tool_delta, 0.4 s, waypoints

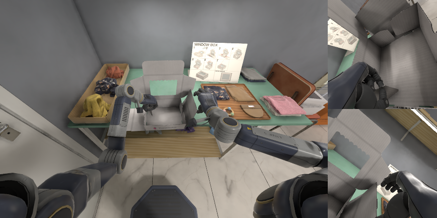R 171 415 406, -6 79 61, -7 -62 79, 71, tips 15 4 125, 21 90 125, 4 90 125, -13 91 122, -27 92 108. L -82 540 466, -5 99 12, -88 1 -47, 0, tips 18 -38 106, 20 -50 107, 6 -45 62, -10 -43 56, -22 -42 51. Base. Head 0 49. Camera 585, 0 75 66, 100 0 0

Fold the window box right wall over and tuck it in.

R544513493500498503499t500500499i500501500m500500500r500500500l500500500 L501500506499501500501t500485492i503515489m500500500r500501501l500500500 B500500500
